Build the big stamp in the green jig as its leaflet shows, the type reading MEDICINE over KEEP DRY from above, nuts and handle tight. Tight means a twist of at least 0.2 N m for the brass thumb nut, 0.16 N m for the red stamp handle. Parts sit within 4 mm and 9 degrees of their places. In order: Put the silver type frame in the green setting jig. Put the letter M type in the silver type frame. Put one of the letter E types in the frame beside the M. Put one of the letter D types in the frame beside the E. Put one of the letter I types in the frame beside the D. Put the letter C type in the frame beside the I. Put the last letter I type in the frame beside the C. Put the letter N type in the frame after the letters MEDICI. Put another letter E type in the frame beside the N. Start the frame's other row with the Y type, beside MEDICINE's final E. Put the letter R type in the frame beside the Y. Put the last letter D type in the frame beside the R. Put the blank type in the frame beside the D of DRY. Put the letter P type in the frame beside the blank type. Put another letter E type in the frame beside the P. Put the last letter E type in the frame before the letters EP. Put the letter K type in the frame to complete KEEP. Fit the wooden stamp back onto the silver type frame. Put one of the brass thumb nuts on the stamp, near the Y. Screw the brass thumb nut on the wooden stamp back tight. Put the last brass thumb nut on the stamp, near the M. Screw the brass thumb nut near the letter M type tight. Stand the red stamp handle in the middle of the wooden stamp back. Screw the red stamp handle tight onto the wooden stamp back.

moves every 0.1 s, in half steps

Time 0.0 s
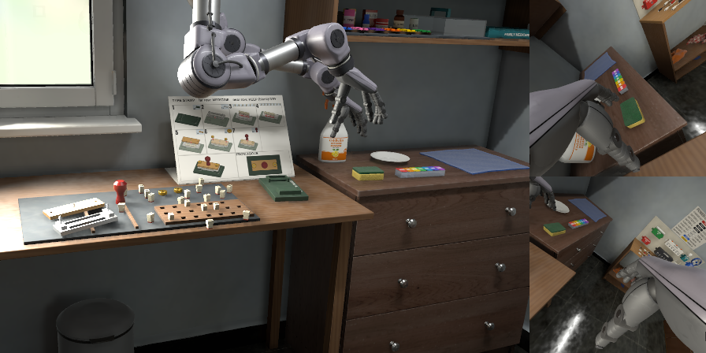C517 R562573630500600500592500539096t515488623i526605624m505606625r484606622l460602603e470542581 L577607743500600501408500460096t515512623i526395624m505394625r484394622l460398603e475539730

hold
B499498501
B495491504
B489482509
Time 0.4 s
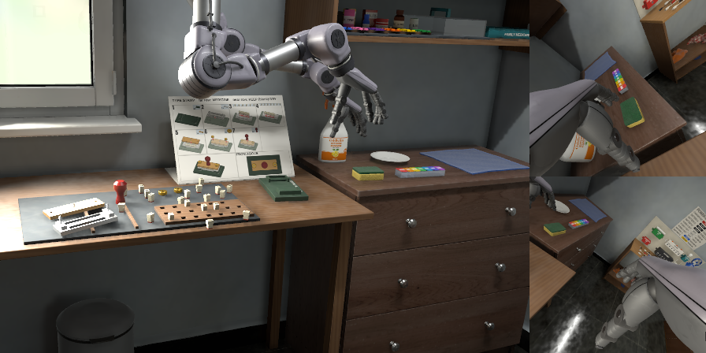C517 R562573629500600500592500540096t515488623i526605624m505606625r484606622l460602603e471542579 L577607742500600501409500459096t515512623i526395624m505394625r484394622l460398603e475539729

B483473513
B479465516
B476459519
B472453523
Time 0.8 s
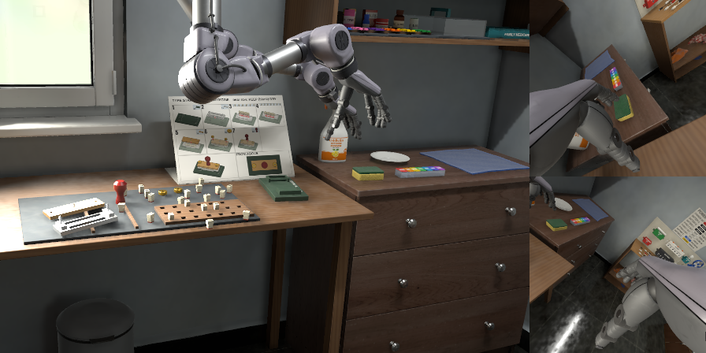C517 R562573616500600500589500545096t515488623i526605624m505606625r484606622l460602603e473542564 L570607731500600501411500454096t515512623i526395624m505394625r484394622l460398603e470539714

B469448525
B467444527
B467442527
B467443527
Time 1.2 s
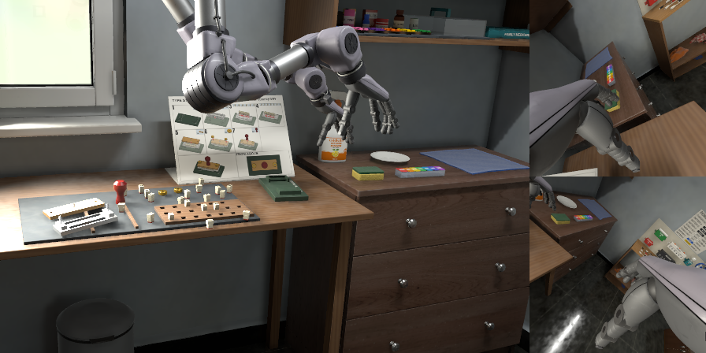C517 R563573598500600500585500552096t515488623i526605624m505606625r484606622l460602603e478542540 L562607712500600501415500447096t515512623i526395624m505394625r484394622l460398603e463539689

B467444527
B468445527
B470449524
B473454522
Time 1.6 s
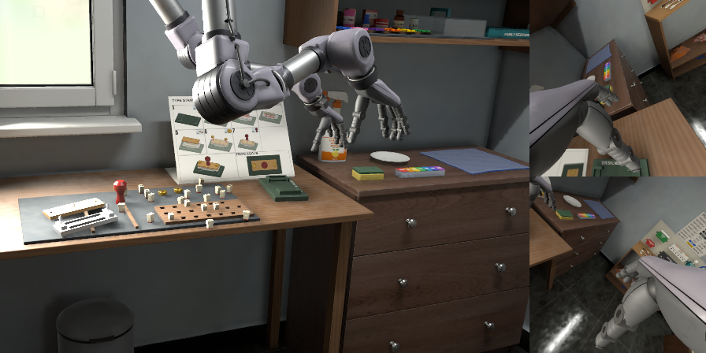C517 R565573581500600500581500558096t515488623i526605624m505606625r484606622l460602603e486542516 L556607695500600501419500441096t515512623i526395624m505394625r484394622l460398603e459539663

B476460519
B481468516
B486476512
B491484508
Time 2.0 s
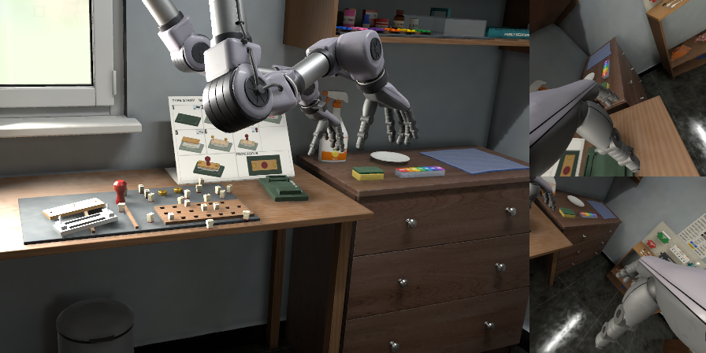C517 R567573571500600500578500562096t515488623i526605624m505606625r484606622l460602603e491542501 L552607685500600501422500437096t515512623i526395624m505394625r484394622l460398603e457539647

B496493503
hold
hold
B500500500
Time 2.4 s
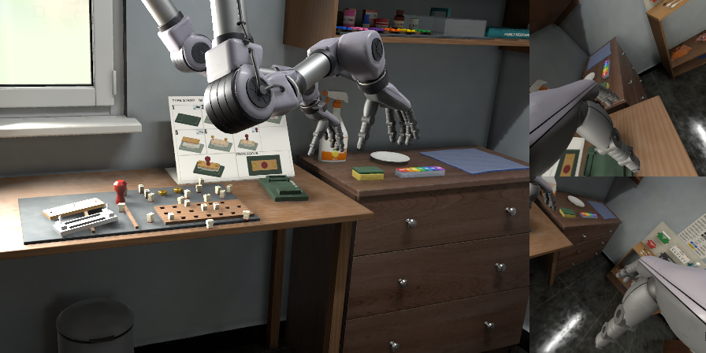C517 R567573571500600500578500562096t515488623i526605624m505606625r484606622l460602603e492542499 L552607685500600501422500437096t515512623i526395624m505394625r484394622l460398603e457539645

Lr500505501
Lr502528499l503515506
Lr505559477l510546501
Lr504557451l512562476
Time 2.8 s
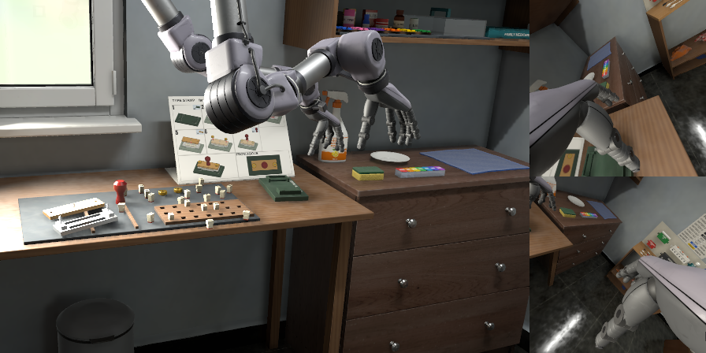C517 R567573571500600500578500562096t515488623i526605624m505606625r484606622l460602603e492542499 L552607685500600501422500437096t515512623i526395624m505394625r488442610l468432609e457539645

Lr502532448l508544452
Ll503517460
Lr500500490
Lr500500498l500500495
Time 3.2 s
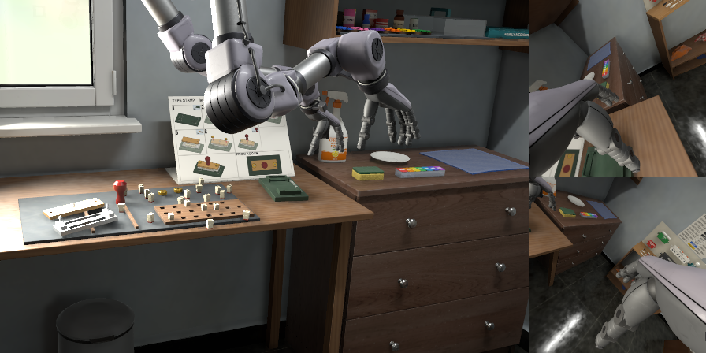C517 R567573571500600500578500562096t515488623i526605624m505606625r484606622l460602603e492542499 L552607684500600501422500437096t515512623i526395624m505394625r489460567l473463563e457539645

Lr500500499l500499496
L496502508503498498500
L488508518511496495500
L475514531519494492500
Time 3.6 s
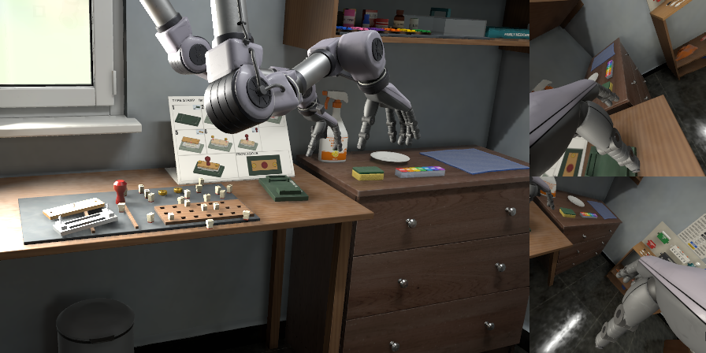C517 R567573571500600500578500562096t515488623i526605624m505606625r484606622l460602603e492542499 L551608687502600507424506436096t515512623i526395624m505394625r489460566l473462559e456540644

L466514544526492488500
L456512550532492484500
L444508553539496479500
L432500549545502478500
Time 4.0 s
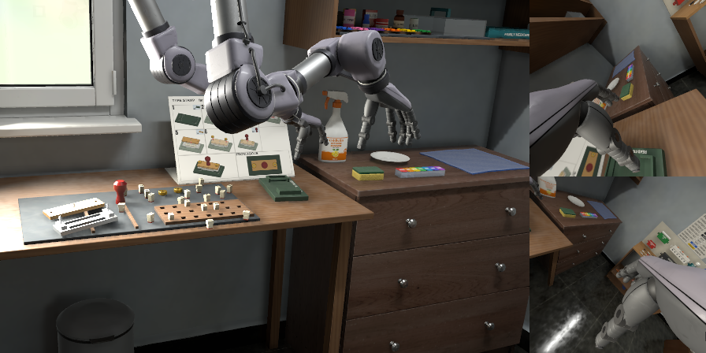C517 R567572571500600500578500562096t515488623i526605624m505606625r484606622l460602603e492542499 L540610699514594532429532438096t515512623i526395624m505394625r489460566l473462559e445547640

L425490539548508475500
L421482518550518474500
L418474492550530477500
L414472461546542482500
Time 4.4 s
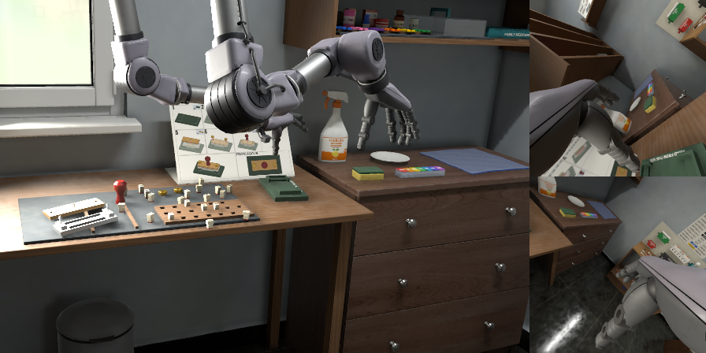C517 R567573571500600500578500562096t515488623i526605624m505606625r484606622l460602603e492542499 L524605702537572558429562468096t515512623i526395624m505394625r489460566l473462559e424553632

L409474431541554490500e379508450
L401482400534566497500e376496445
L397492379524570508500
L385506365516572521500
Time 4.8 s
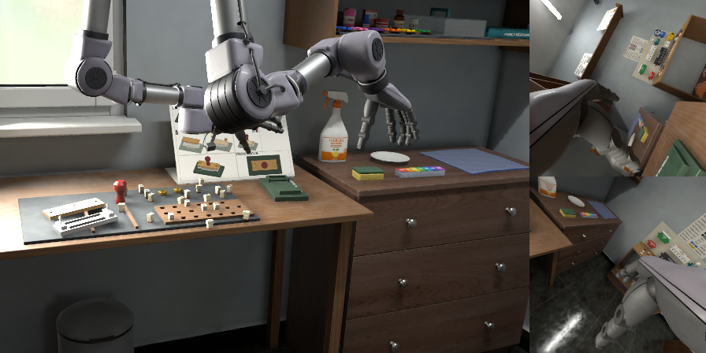C517 R567573571500600500578500562096t515488623i526605624m505606625r484606622l460602603e492542499 L503601678563561548425563520096t515512623i526394624m505394625r489460566l473462559e397553620

L370516360508572531500
L356522365500570540500
L342524376497564550500
L336518392497556554500
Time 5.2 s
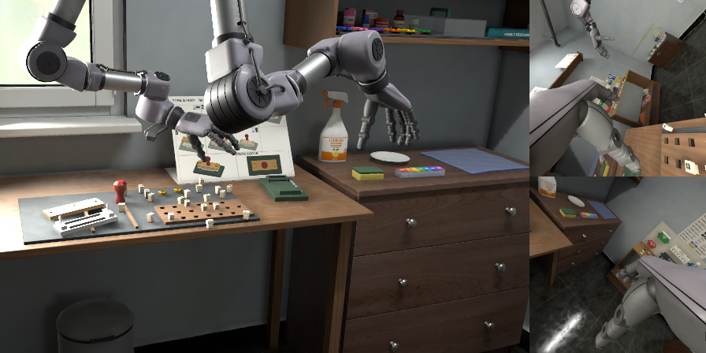C517 R567573571500600500578500562096t515488623i526605624m505606625r484606622l460602603e492542499 L471607649556581517428538557096t515512623i526395624m505394625r489460566l473462559e373544611

L339508412496546555500
L349500434496538555500
L363492451498530552500
L387486466500522543500
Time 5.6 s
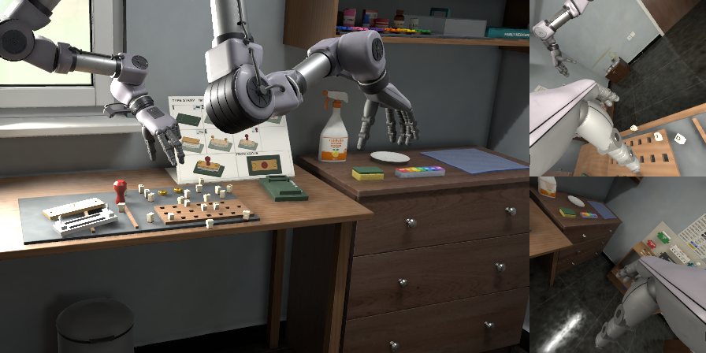C517 R567573571500600500578500562096t515488623i526605624m505606625r484606622l460602603e492542499 L438606634524597505435513575096t515512623i526395624m505394625r489460566l473462559e357532606

L408484477500516536500
L439488487500510526500
L462492494499506517500
hold
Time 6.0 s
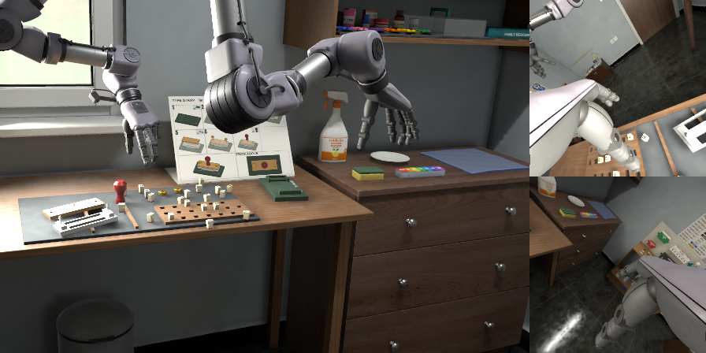C517 R567573571500600500578500562096t515488623i526605624m505606625r484606622l460602603e492542499 L425604632508600503439502580096t515512623i526395624m505394625r489460566l473462559e352526605

L497500499
hold
hold
hold
R500508500e500508500 L500508500e502510499
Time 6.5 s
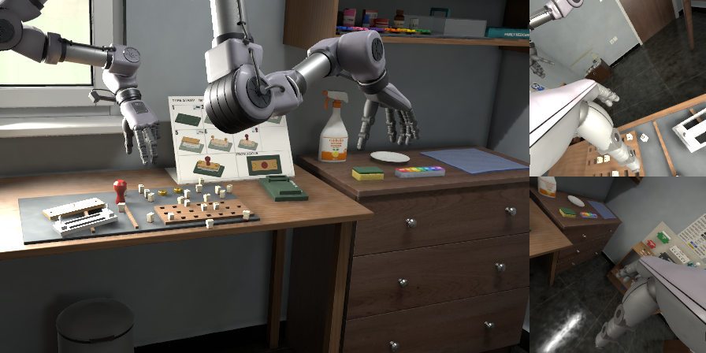C517 R567573571500600500578500562096t515488623i526605624m505606625r484606622l460602603e492542499 L425604632508600503439502580096t515512623i526395624m505394625r489460566l473462559e352526605

R500524500e500524500 L500524500e502526499
R500540500e498538501 L500540500e502538499
R500546500e497542502 L500546500e502542499
R500546500e498542501 L500544500e502544499
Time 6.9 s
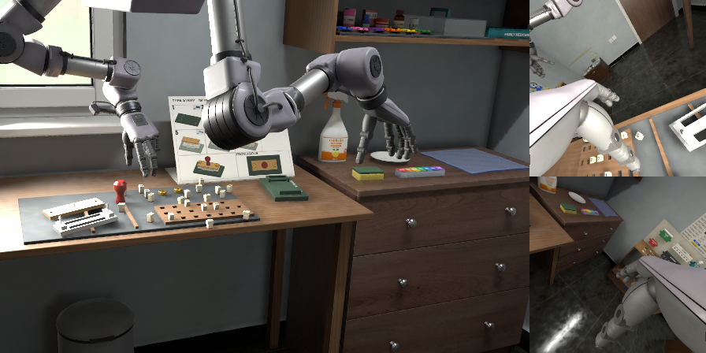C517 R567582571500600500578500562096t515488623i526605624m505606625r484606622l460602603e492550500 L425613631508600503439502580096t515512623i526395624m505394625r489460566l473462559e352533604

R500534500e505538497 L501532502e497538499
R500518500e505524497 L501518502e496524501
L500506500
hold
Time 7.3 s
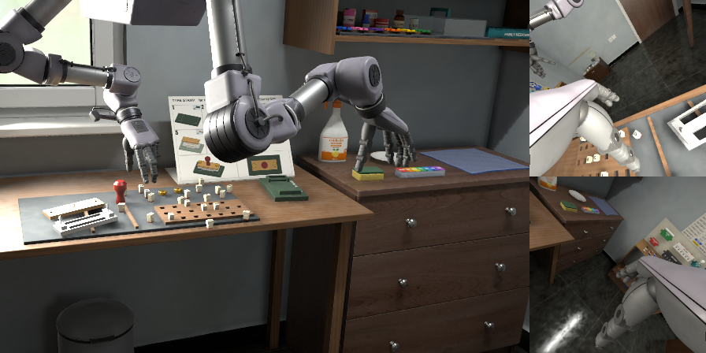C517 R567585571500600500578500562096t515488623i526605624m505606625r484606622l460602603e492555499 L425616632508600503439502580096t515512623i526395624m505394625r489460566l473462559e352539605

hold
hold
L487508494t500499500i500501500m500501500
L471518488t500496501i500504501m500504500
L452528481t500493501i499507501m500508500
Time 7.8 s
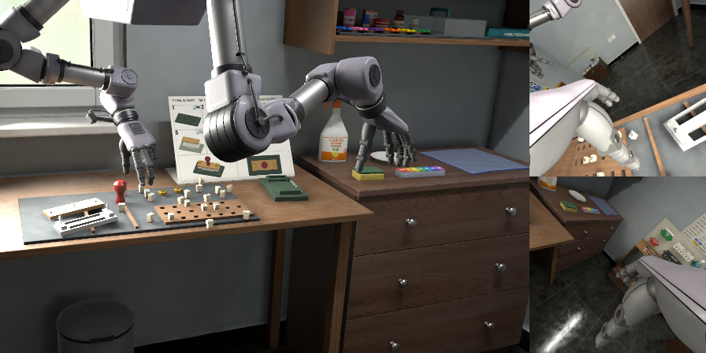C517 R567585571500600500578500562096t515488623i526605624m505606625r484606622l460602603e492555499 L422618630508600503439502580096t515511623i526396625m505395625r489460566l473462559e350537605

L442536478t500491501i499509501m500510500
L435542473t500490500i499510500m500510500
L436544472t500495500i499509500m500505500
L438548474t500495500i500503500m500505500
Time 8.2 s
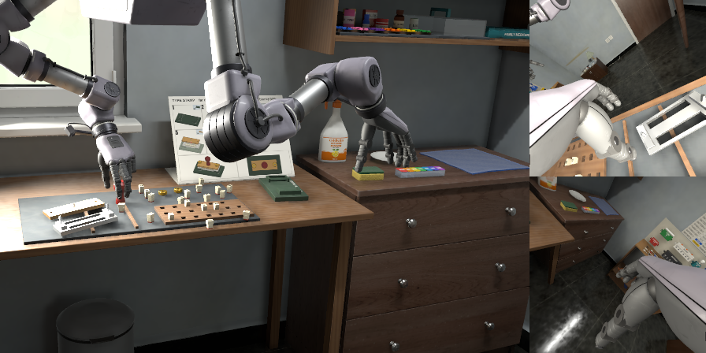C517 R567585571500600500578500562096t515488623i526605624m505606625r484606622l460602603e492555499 L411626625508600503439503579078t515500624i525408626m505406625r489460566l473462559e344530605

L439550476i500499500m500501500
L444548477t500491501i500501500m500503500r500500499
L450544478t500498500i500500499r500501500
L460534483t500499500i500499500m500501500r500500501
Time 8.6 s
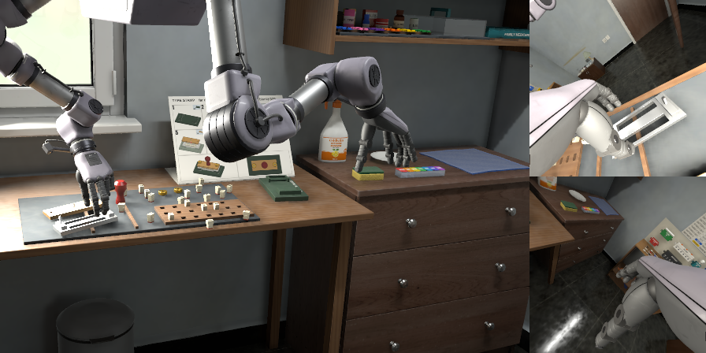C517 R567585571500600500578500562096t515488623i526605624m505606625r484606622l460602603e492555499 L397638620508600503439503579068t515493625i524410625m505410625r489460566l473462559e342528606

L473524489501500502500t500493500i500503500m500505500r500500499l500500499
L488512496t500501500i500502500m500501500r500499500l500500501
Ll500500501
Lr500500501
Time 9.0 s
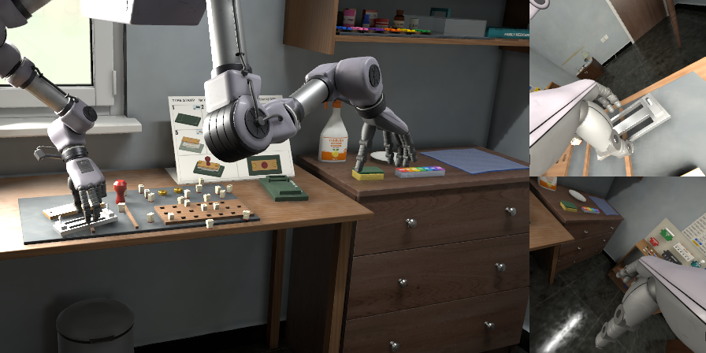C517 R567585571500600500578500562096t515488623i526605624m505606625r484606622l460602603e492555499 L393641618508600504439502579065t515492625i524412625m505412625r489460566l473462559e343528606

hold
L502502499
L501512494
L502520492499502498500
